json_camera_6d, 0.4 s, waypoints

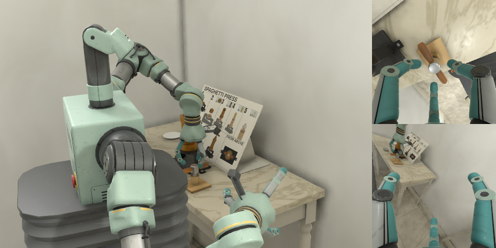R 174 173 1062, 33 -13 93, 94 13 -32, 142, tips 0 -82 147, 71 41 147, -71 41 147. L 30 138 1718, 4 94 34, 55 26 -79, 61, tips 0 39 146, 33 -19 146, -33 -19 146. Base. Camera 807, -4 -94 -33
{"right": {"position": [0.174, 0.173, 1.062], "rotation": [0.078, -0.984, -0.161, 0.940, 0.126, -0.318], "gripper": 0.142, "thumb": [0.000, -0.082, 0.147], "index": [0.071, 0.041, 0.147], "middle": [-0.071, 0.041, 0.147]}, "left": {"position": [0.030, 0.138, 1.718], "rotation": [0.832, -0.217, 0.510, 0.553, 0.260, -0.791], "gripper": 0.061, "thumb": [0.000, 0.039, 0.146], "index": [0.033, -0.019, 0.146], "middle": [-0.033, -0.019, 0.146]}, "base": [0.000, 0.000, 0.000]}

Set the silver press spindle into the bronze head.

{"right": {"position": [0.174, 0.173, 1.062], "rotation": [0.077, -0.984, -0.161, 0.940, 0.126, -0.318], "gripper": 0.142, "thumb": [0.000, -0.082, 0.147], "index": [0.071, 0.041, 0.147], "middle": [-0.071, 0.041, 0.147]}, "left": {"position": [0.031, 0.172, 1.730], "rotation": [0.834, -0.220, 0.506, 0.550, 0.263, -0.793], "gripper": 0.066, "thumb": [0.000, 0.041, 0.147], "index": [0.035, -0.021, 0.147], "middle": [-0.035, -0.021, 0.147]}, "base": [0.000, 0.000, 0.000]}
